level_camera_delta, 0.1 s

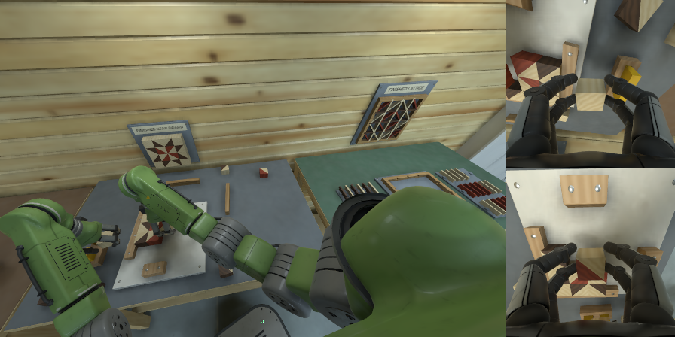R -328 621 320, 0 100 -1, 18 -1 -98, 39, tips 18 -28 146, 18 27 147, -18 27 147, -18 -28 147. L -517 600 242, -8 98 19, -92 0 -38, 39, tips 18 27 146, 18 -27 146, -18 -28 146, -18 28 146. Base. Camera 714, 0 70 71, 100 0 0

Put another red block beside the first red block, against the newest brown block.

R501525501501500500499t500500500i500500500m500479493r500520494 L500500500500500500501t500500500i500500500m500520494r500481494 B500500500
